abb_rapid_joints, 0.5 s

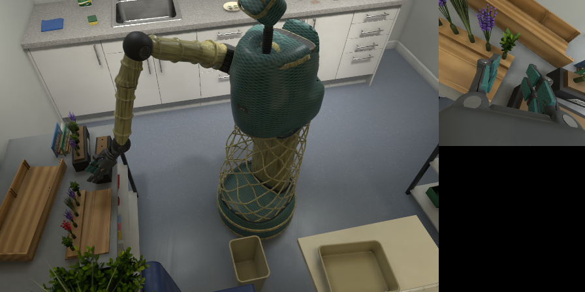R joints 123 6 -5 105 23 33 -9, 865 -378 124, 70 -31 -64, -40 -92 1, 53. Torso joints 678. Base. Camera 1156 790 1463, -47 -47 -74, -69 72 -2
MoveAbsJ [123.2,6.0,-4.5,105.0,23.1,32.7,-9.5], vmax, fine, tool0;
g_MoveTo 53.4;
Set_torso [678.2];
Set_base [0.0,0.0,0.0];

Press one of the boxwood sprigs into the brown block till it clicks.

MoveAbsJ [119.1,-6.7,-8.4,98.6,48.7,27.9,-10.8], vmax, fine, tool0;
g_MoveTo 53.0;
Set_torso [679.2];
